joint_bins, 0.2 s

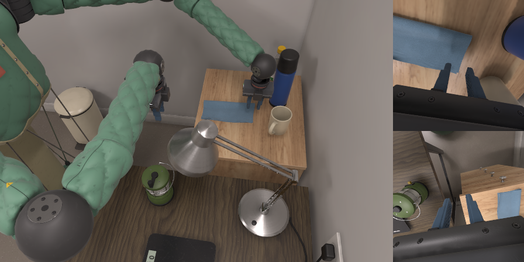R joints 93 26 -100 119 87 -81 93, 599 48 974, 0 -1 -100, 0 100 -1, 30. L joints 81 36 -98 73 89 -77 -49, 923 255 824, -6 -1 -100, 100 4 -6, 30. Torso joints 700. Camera 863 -567 1736, -13 58 -80, 99 16 -5

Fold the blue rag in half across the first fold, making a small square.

128 128 128 128 128 128 128 69 128 128 128 128 128 128 128 70 128
